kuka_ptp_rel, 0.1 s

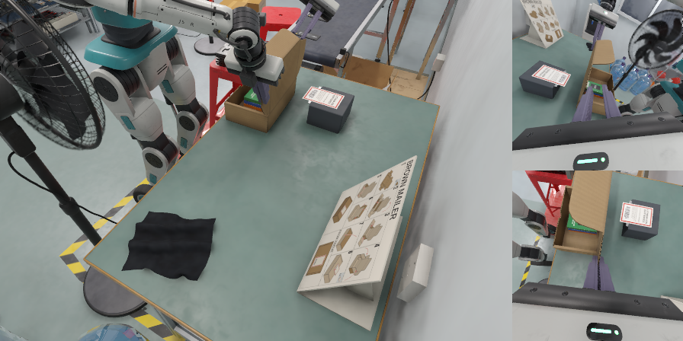R joints 92 39 -113 74 123 -57 -65, 550 -171 879, 1 43 -90, 100 -5 -2, 2. L joints 51 25 -27 43 101 -99 -64, 540 149 913, -16 -89 -42, -87 -7 48, 22. Torso joints 390. Base. Camera 813 -830 1390, -26 60 -75, 92 40 0

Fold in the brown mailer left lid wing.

R: GRIP(0.3)
L: PTP_REL {A1 0.90, A2 0.54, A3 -1.33, A4 2.56, A5 -2.12, A6 0.20, A7 0.28}
L: GRIP(28.1)
